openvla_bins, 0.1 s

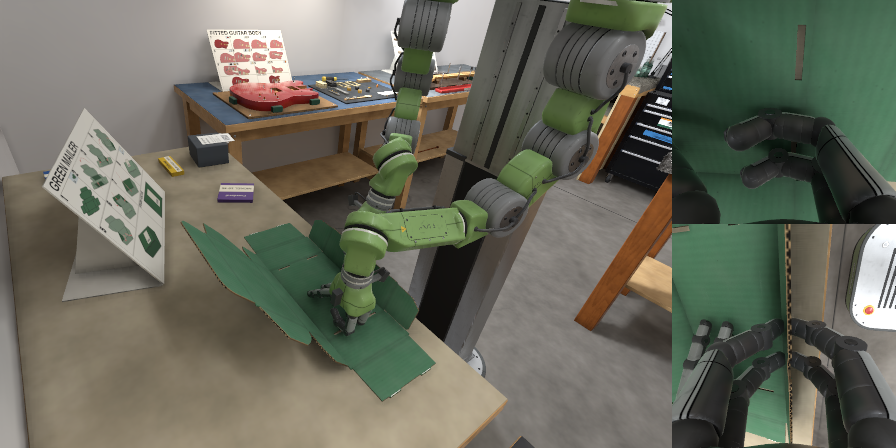R 47 87 894, -31 87 38, 75 -2 66, 0, tips 19 -5 146, 18 9 146, -18 9 147, -18 -5 147. L 18 223 796, -13 80 58, 58 54 -61, 66, tips 18 -25 95, 18 -107 125, -18 -107 125, -18 -22 98. Base. Camera 611, 9 -83 -56

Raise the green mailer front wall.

126 129 127 133 133 122 1 128 134 123 128 121 121 128 121 120 128 135 120 128 128 128 128 128 128 103 128 128 128 128 128 128 128 128 128 128 128 128 128 128 128
